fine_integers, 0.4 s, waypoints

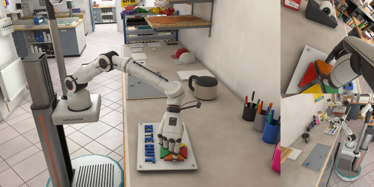R 589 -578 50, 0 0 -100, -32 -95 0, 23, tips 21 38 177, 22 99 178, 9 64 89, -14 61 79, -31 60 72. Base. Camera 378 -1397 764, 6 90 -43, 100 -9 -4
58884,-57771,4997,30989,-5039,-55,2279,2146,3763,17651,2203,9920,17794,903,6424,8875,-1413,6058,7931,-3108,5968,7225,0,0,0

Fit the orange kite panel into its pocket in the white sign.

58901,-57770,4701,30984,-5028,-57,786,2201,4321,17498,2248,9306,17660,906,6427,8867,-1467,6036,7975,-3046,5963,7226,-6,-1,-5
